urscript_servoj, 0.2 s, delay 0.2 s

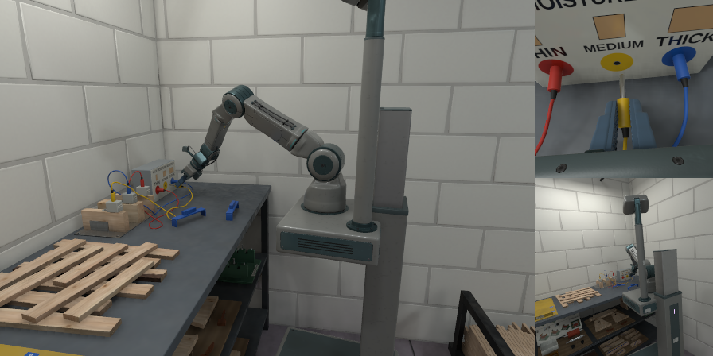R joints 1 54 -29 88 101 35 75, 760 -173 60, 70 10 -71, 14 -99 0, 12. Torso joints 539. Base. Camera -122 1143 467, 32 -92 -24, -95 -32 0
servoj([0.0193, 0.9407, -0.4979, 1.5323, 1.7609, 0.6181, 1.3018])
rq_move(227)
set_torso([0.539])
set_base([0.000, 0.000, 0.0000])

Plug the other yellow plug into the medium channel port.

servoj([-0.0054, 0.9706, -0.5309, 1.4532, 1.6112, 0.6268, 1.4756])
rq_move(255)
